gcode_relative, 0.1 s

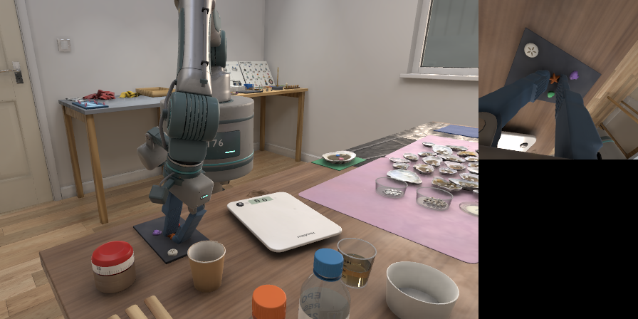R 575 -217 17, -26 -15 -95, -81 -50 30, 16. Base. Camera 1151 -275 346, -90 31 -31, 33 94 0

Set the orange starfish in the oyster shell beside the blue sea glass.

G91 G1 X0.0 Y0.0 Z0.0 A0.0 B0.0 C0.0 S13.4
